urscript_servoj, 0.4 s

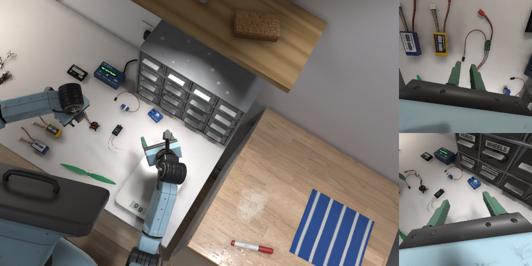R joints 25 -3 -13 97 -152 74 -33, 557 -25 104, 56 57 -60, 76 -65 9, 78. L joints 52 40 -55 97 -125 103 123, 473 257 61, 5 12 -99, 98 -19 3, 22. Torso joints 228. Camera 31 -223 1479, 41 5 -91, 49 -85 17
servoj([0.4323, -0.0604, -0.2332, 1.6923, -2.6543, 1.2965, -0.5715]) # right
rq_move(74) # right
servoj([0.9018, 0.6899, -0.9605, 1.6915, -2.1803, 1.8041, 2.1547]) # left
rq_move(204) # left
set_torso([0.228])

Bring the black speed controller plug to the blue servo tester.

servoj([0.8758, 0.6806, -0.9754, 1.6614, -2.2064, 1.7657, 2.1510]) # left
